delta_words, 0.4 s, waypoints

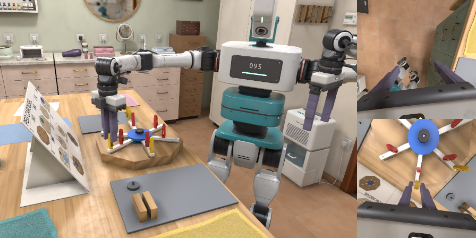R -228 458 908, 0 100 0, 80 0 -60, 26. L 468 335 833, 0 100 0, -76 0 -65, 115. Base. Camera 1442, 2 38 92, 100 -5 0

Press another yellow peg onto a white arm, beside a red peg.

R up 52 away 7 ccw 1 L right 1 tipaway 0 B500500500
